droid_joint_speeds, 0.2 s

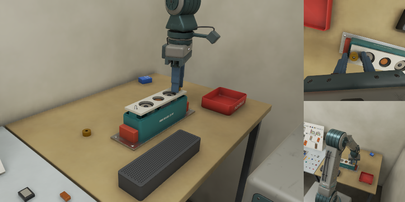R joints -3 26 -4 120 3 34 152, 487 -10 891, 0 -1 -100, -42 91 -1, 34. Torso joints 511. Camera 70 514 1138, 64 -65 -41, -70 -71 2

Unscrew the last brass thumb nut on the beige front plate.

[0.00, 0.01, 0.00, 0.00, 0.00, 0.00, 0.01, 0.90, 0.000]
